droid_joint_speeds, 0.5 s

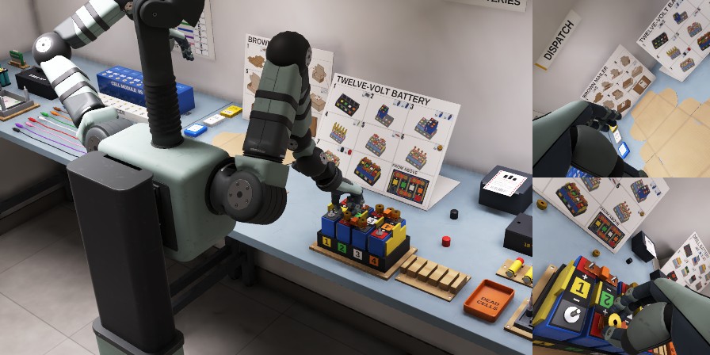R joints 147 -7 17 138 29 19 46, 419 -196 127, 0 0 -100, 90 -44 0, 14, tips 13 26 104, 20 51 105, 5 54 105, -9 36 47. L joints 170 60 50 103 84 -19 -53, 434 361 400, 0 0 -100, -100 0 0, 81, tips 13 10 103, 18 -89 104, 3 -89 105, -11 -90 102. Torso joints 740. Base. Camera -822 -1018 1087, 66 57 -50, 63 -78 -6

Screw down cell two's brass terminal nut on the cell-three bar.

[-0.31, -0.07, 0.31, -0.74, 0.71, -1.57, 1.48, 1.00, 0.000, 0.000, 0.000, 0.000, -0.004, -0.001, 0.000, -0.002, 0.000, 0.000, 0.000, 0.000, 0.00, 0.00, 0.00, 0.00, 0.00, 0.00, 0.00, 0.00, 0.000, 0.000, 0.000, 0.000, 0.000, 0.000, 0.000, 0.000, 0.000, 0.000, 0.000, 0.000, -0.001, 0.000, 0.000, 0.000]
